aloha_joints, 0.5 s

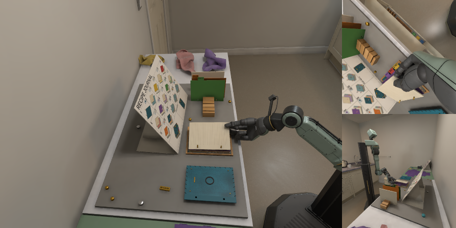R joints 70 -6 123 14 -67 143, 316 -483 69, 75 -66 -6, -23 -18 -96, 1, tips 19 45 149, 31 64 150, 8 64 149, -13 49 76. Torso joints 617. Base. Camera 875 8 817, -36 -65 -67, -83 55 -8
[1.229, -0.111, 2.155, 0.242, -1.175, 2.498, 0.01, 0.019, 0.045, 0.149, 0.031, 0.064, 0.150, 0.008, 0.064, 0.149, -0.013, 0.049, 0.076, 0.617, 0.000, 0.000, 0.000]

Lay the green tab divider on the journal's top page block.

[1.276, -0.151, 2.251, 0.229, -1.318, 2.474, 0.07, 0.019, 0.040, 0.149, 0.031, 0.071, 0.150, 0.008, 0.070, 0.150, -0.013, 0.049, 0.078, 0.617, 0.000, 0.000, 0.000]
